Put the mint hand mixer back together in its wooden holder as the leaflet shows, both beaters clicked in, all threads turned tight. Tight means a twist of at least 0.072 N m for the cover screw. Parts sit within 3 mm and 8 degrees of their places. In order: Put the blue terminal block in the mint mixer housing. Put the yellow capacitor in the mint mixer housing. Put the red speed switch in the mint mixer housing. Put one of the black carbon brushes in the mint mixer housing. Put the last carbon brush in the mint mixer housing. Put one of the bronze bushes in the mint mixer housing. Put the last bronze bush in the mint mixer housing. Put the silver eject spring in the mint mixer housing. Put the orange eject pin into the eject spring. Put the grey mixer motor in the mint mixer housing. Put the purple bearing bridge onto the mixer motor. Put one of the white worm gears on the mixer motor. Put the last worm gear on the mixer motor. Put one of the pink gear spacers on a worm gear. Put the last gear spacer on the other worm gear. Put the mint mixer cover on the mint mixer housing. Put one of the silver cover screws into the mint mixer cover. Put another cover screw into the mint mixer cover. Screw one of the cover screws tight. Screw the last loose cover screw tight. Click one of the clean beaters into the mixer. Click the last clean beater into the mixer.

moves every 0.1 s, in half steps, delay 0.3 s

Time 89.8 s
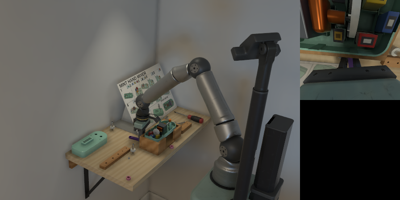C526 R499766672500600501461500408015e561649642

R508430500
R522418500500504500500
R537412503500506500500
R556420504498508500500e556458463
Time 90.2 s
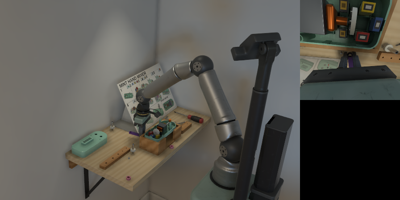C526 R500755672500600501461500408015e566644638

R572434505498510498500e558460460
R584450504500512498500e555464455
R588464503500514498500
R593478505500514500500
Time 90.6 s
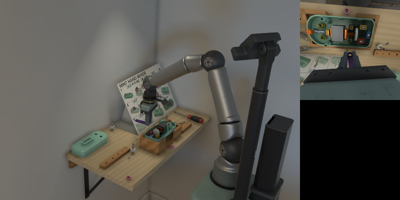C526 R512738673499600500456500410015e577634629

R589492507498514500500
R566508506498510498500
R539516503500506498500
R518512501
